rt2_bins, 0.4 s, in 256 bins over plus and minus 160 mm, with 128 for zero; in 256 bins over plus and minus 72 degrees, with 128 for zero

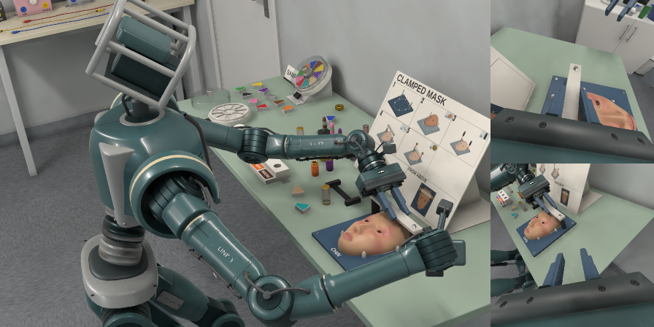R 521 -425 145, 35 71 -61, 90 -44 1, 31. L 575 -164 75, 10 -84 -54, -99 -11 -1, 25. Base. Camera -66 -1487 1024, 18 86 -47, 96 -26 -11

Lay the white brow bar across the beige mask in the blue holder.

0 128 128 128 128 128 128 184 128 128 123 128 128 128 254 128 128 128
